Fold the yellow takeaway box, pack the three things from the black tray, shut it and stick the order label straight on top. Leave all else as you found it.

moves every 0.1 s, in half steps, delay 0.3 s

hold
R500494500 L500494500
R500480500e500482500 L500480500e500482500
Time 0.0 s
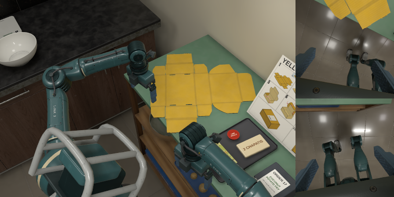C548 R515754390500600500568500427110e558712331 L472755483499600500569500427110e400711465

R500464500e500464500 L500464500e500464500
R500460500e500456500 L500458500e500456500
R500466500e500462500 L500466500e500462500
R500480500e500478500 L500480500e500476500
hold
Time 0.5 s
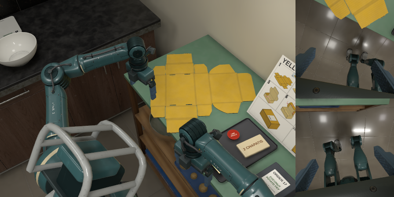C548 R515749390500600500568500427110e558708330 L472749483499600500569500427110e400707465

R500500500
hold
hold
hold
B500501500
B501503499
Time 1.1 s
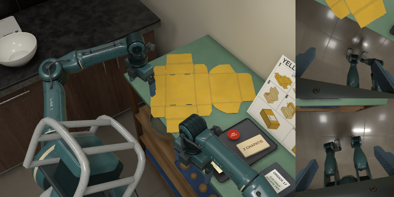C548 R515745390500600500568500427110e558703330 L472746483499600500569500427110e400702465

B503506498
B505509498
B506513497
B507516496
B508519495
B509521494
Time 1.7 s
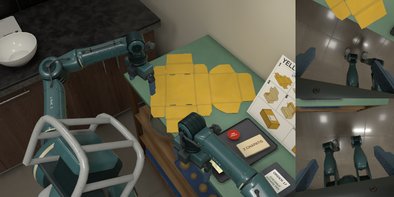C548 R514745392500600500568500427110e557702332 L472746485499600500568500427110e400702468

B511524494
B512526493
B513528492
B514530492
B515533492
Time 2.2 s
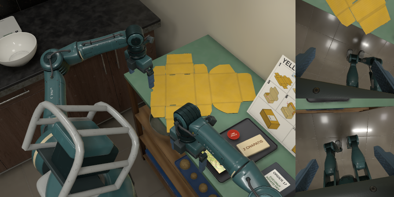C548 R511745401500600500566500425110e553703341 L471746495499600500567500426110e398702479

B515535491
B516536490
B517537490
B517538490
B518539490
